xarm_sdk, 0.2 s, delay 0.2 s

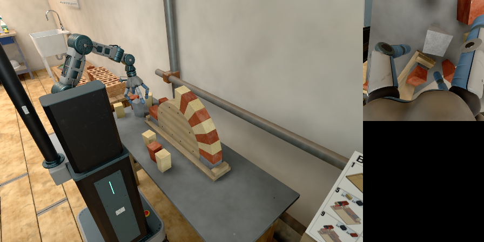R 245 -407 156, -14 -1 -99, -18 -98 4, 88, tips 0 -53 157, 123 0 139, 0 53 157, -123 0 139. Base. Camera -980 95 821, 69 -47 -56, -60 -80 -7
arm.set_servo_cartesian([245.5, -406.7, 156.0, 177.6, 8.0, -10.8])
arm.set_gripper_position(464)
arm.move_thumb(0.0, -53.3, 157.3)
arm.move_index(123.3, 0.0, 138.8)
arm.move_middle(0.0, 53.3, 156.9)
arm.move_ring(-123.2, 0.0, 138.5)
base.move(0.0, 0.0, 0.0)

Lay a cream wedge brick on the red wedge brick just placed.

arm.set_servo_cartesian([322.7, -344.9, 152.6, 178.9, -16.8, -11.3])
arm.set_gripper_position(468)
arm.move_index(124.0, 0.0, 138.7)
arm.move_middle(0.0, 53.5, 156.9)
arm.move_ring(-123.6, 0.0, 138.1)
